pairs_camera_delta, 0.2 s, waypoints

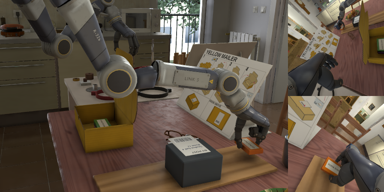R 325 146 938, -1 96 30, 97 -6 22, 28, tips 15 16 124, 15 74 126, 6 43 68, -10 40 61, -21 40 54. L -86 -183 1316, -4 95 31, -88 -18 44, 47, tips 15 -16 124, 21 -78 125, 4 -78 125, -13 -78 122, -28 -80 110. Base. Camera 1219, 1 -96 -30

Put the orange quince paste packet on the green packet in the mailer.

R: position x=+0 y=-28 z=-8 rotation rx=+0.0 ry=-0.1 rz=+0.1 grip=-14 thumb thumb_x=+1 thumb_y=+12 thumb_z=-2 index index_x=+1 index_y=-13 index_z=-2 middle middle_x=+0 middle_y=+0 middle_z=-3 ring ring_x=+0 ring_y=+1 ring_z=-3 little little_x=+0 little_y=+0 little_z=-2 | L: position x=+0 y=+0 z=+0 thumb thumb_x=+0 thumb_y=+0 thumb_z=+0 index index_x=+0 index_y=+0 index_z=+0 middle middle_x=+0 middle_y=+0 middle_z=+0 ring ring_x=+0 ring_y=+0 ring_z=+0 little little_x=+0 little_y=+0 little_z=+0 | base forward=+0 left=+0 turn_left=+0.0
